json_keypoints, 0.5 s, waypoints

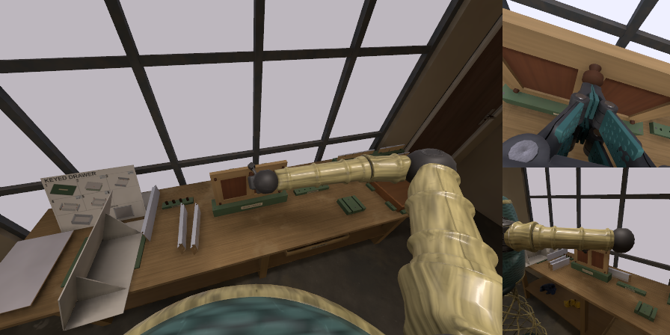R 704 -63 1085, 70 13 -70, 18 -98 0, 0. Base. Head -5 41. Camera 133 -8 1670, 75 -6 -65, -8 -100 0
{"arm": {"points": [619.2, -78.1, 1168.6, 701.8, -53.1, 1084.6, 705.3, -72.7, 1084.6]}, "base": [0.0, 0.0, 0.000], "head": [-0.079, 0.714]}

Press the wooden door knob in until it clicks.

{"arm": {"points": [626.7, -76.9, 1167.6, 709.5, -52.0, 1083.7, 713.0, -71.7, 1083.8]}, "base": [0.1, 0.0, 0.000], "head": [-0.082, 0.715]}
